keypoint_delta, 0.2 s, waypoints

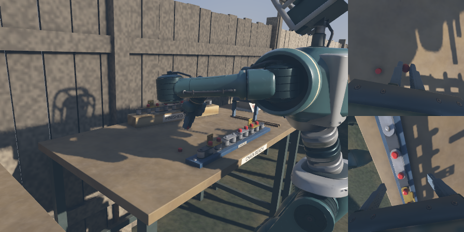R 357 298 1201, 0 100 -1, -75 1 67, 101. L 71 324 1095, -24 93 27, 74 -1 68, 18. Base. Camera 417, 1 25 97, 100 -3 0

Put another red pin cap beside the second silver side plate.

R560480579506501495494499509 L609490499489500489515500515 B500500500
